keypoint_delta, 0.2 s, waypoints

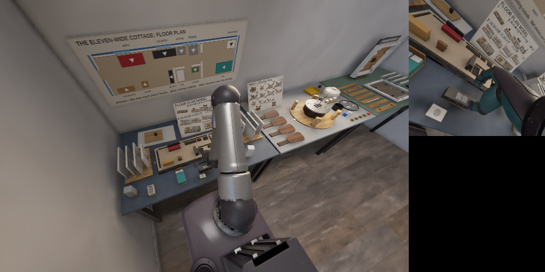R 13 844 450, 3 100 2, -32 -1 95, 43, tips 15 18 124, 23 76 126, 6 76 125, -10 41 66, -22 39 60. Base. Camera 943, 0 78 62, 100 0 0

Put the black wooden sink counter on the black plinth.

R499499490496500492488502499t500500500i500500500m500500500r500500500l500500500 B500500500
